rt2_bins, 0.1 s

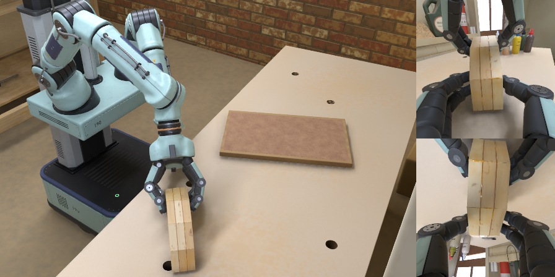R 799 -449 109, 39 -36 -85, 71 70 3, 51, tips 0 -39 177, 15 35 178, -15 35 178. L 742 -388 51, 67 -70 -24, -73 -69 0, 51, tips 0 39 176, 15 -34 178, -15 -34 178. Camera 1344 -1070 900, -48 66 -58, 81 58 -1

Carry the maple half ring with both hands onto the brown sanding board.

0 128 130 134 128 128 128 195 128 128 128 128 128 128 128 128 128 128 129 134 128 128 128 195 128 128 128 128 128 128 128 128 128
